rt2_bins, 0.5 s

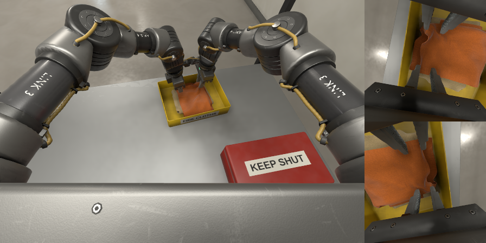R 674 -86 56, 11 10 -99, 95 27 14, 26. L 645 13 56, 17 -13 -98, -96 -26 -13, 26. Base. Head 0 61. Camera 116 0 672, 48 0 -87, 0 -100 0

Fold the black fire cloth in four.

0 134 126 145 131 115 128 184 132 133 144 132 114 128 184 128 128 128 128 128
